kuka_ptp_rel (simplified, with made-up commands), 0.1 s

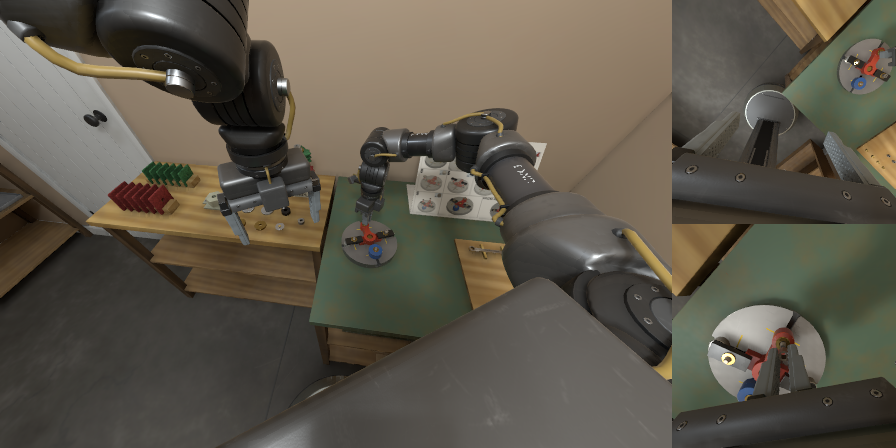R joints 88 38 -109 80 -69 2 -79, 571 -348 77, 0 0 -100, 53 -85 0, 12. L joints 138 -5 -107 106 -54 40 -153, 384 -45 389, 0 0 -100, 0 -100 0, 110. Torso joints 782. Base. Camera 122 -32 675, 60 -26 -76, -40 -92 0

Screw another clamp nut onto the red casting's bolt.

R: PTP_REL {A1 -0.16, A2 -0.10, A3 -0.04, A4 -0.27, A5 0.15, A6 0.00, A7 -0.15}
R: GRIP(0.0)
